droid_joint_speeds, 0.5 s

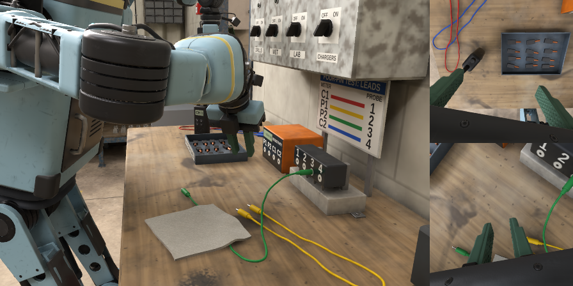R joints 93 42 -88 115 76 -64 10, 446 -87 120, 18 38 -91, 90 -44 0, 26. L joints 7 129 6 119 124 -70 28, 358 393 279, 0 0 -100, 0 -100 0, 110. Torso joints 489. Base. Camera 405 -869 363, -3 96 -28, 100 3 0

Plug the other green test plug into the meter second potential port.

[-0.15, 0.03, -0.09, 0.20, 0.34, -0.03, -1.31, 0.76, 0.00, 0.00, 0.00, 0.00, 0.00, 0.00, 0.00, 0.00, 0.000, 0.000, 0.000, 0.000]
